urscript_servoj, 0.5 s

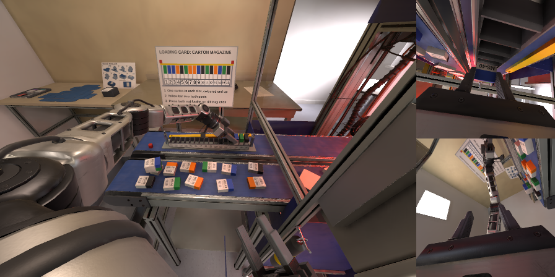R joints 17 45 -83 132 -104 -28 57, 252 43 1054, 47 84 26, -24 40 -88, 57. L joints 73 46 -90 56 137 -47 -74, 622 263 958, 42 -64 -64, 84 55 0, 43. Torso joints 488. Base. Head 36 38. Camera 110 51 1373, 64 46 -61, 59 -81 0
servoj([0.2961, 0.7808, -1.4491, 2.2981, -1.8140, -0.4901, 0.9929]) # right
rq_move(123) # right
servoj([1.2707, 0.8105, -1.5655, 0.9763, 2.3934, -0.8149, -1.2907]) # left
rq_move(155) # left
set_torso([0.488])
set_base([0.000, 0.000, 0.0000])
set_head([0.6280, 0.6622])

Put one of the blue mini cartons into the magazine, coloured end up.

servoj([1.2682, 0.8063, -1.5616, 0.9665, 2.3951, -0.8253, -1.3018]) # left
rq_move(124) # left
set_base([0.000, 0.000, -0.0001])
set_head([0.6263, 0.6622])
